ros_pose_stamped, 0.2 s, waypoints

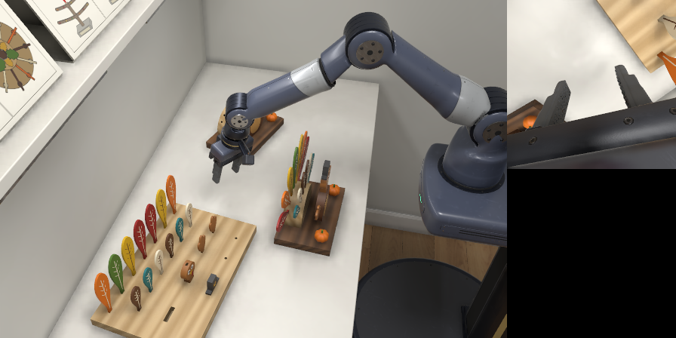R 687 93 128, 20 -3 -98, 54 84 9, 60. Base. Camera 377 1083 1096, 17 -72 -68, -97 -23 0
pose: {position: {x: 0.6867, y: 0.0927, z: 0.1278}, orientation: {x: 0.286, y: 0.953, z: 0.016, w: 0.102}}
gripper: {position: 0.0597}
base: {forward: 0.0000, left: 0.0000, turn_left: 0.000}

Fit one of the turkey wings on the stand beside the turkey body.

pose: {position: {x: 0.6871, y: 0.1468, z: 0.1217}, orientation: {x: 0.177, y: 0.977, z: 0.004, w: 0.122}}
base: {forward: 0.0000, left: -0.0002, turn_left: 0.000}
